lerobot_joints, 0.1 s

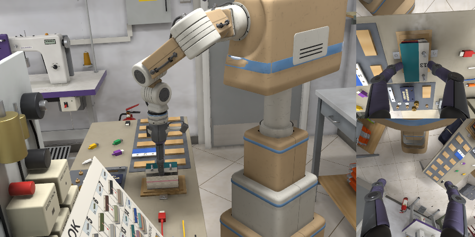R joints 149 -16 -129 51 63 106 -156, 283 30 527, 0 0 -100, 0 100 0, 126, tips 0 -74 146, 0 74 147. L joints 79 132 -115 128 -58 -15 45, 16 533 75, 0 1 -100, -81 58 1, 50, tips 0 33 146, 0 -33 146. Torso joints 613. Base. Camera -804 1058 623, 75 -55 -38, -61 -79 -6
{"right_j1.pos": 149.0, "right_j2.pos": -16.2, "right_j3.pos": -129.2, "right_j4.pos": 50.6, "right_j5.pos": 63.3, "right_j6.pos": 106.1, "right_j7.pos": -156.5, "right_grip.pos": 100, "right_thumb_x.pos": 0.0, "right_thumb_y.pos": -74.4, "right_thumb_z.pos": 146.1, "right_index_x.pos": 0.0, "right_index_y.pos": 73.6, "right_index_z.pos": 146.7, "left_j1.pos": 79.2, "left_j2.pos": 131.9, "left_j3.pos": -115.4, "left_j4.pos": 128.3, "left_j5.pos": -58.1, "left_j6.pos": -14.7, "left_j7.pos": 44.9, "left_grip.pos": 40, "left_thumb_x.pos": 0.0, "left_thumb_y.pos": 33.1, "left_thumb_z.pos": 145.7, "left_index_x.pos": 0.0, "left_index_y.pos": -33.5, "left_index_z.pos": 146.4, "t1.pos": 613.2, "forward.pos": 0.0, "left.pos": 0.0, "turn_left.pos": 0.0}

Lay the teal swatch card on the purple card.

{"right_j1.pos": 149.1, "right_j2.pos": -16.2, "right_j3.pos": -129.2, "right_j4.pos": 50.7, "right_j5.pos": 63.3, "right_j6.pos": 106.1, "right_j7.pos": -156.5, "right_grip.pos": 100, "right_thumb_x.pos": 0.0, "right_thumb_y.pos": -74.4, "right_thumb_z.pos": 146.1, "right_index_x.pos": 0.0, "right_index_y.pos": 73.6, "right_index_z.pos": 146.8, "left_j1.pos": 80.3, "left_j2.pos": 131.3, "left_j3.pos": -118.3, "left_j4.pos": 127.2, "left_j5.pos": -56.4, "left_j6.pos": -16.0, "left_j7.pos": 43.9, "left_grip.pos": 28, "left_thumb_x.pos": 0.0, "left_thumb_y.pos": 16.1, "left_thumb_z.pos": 141.8, "left_index_x.pos": 0.0, "left_index_y.pos": -8.0, "left_index_z.pos": 140.0, "t1.pos": 613.3, "forward.pos": 0.0, "left.pos": 0.0, "turn_left.pos": 0.0}
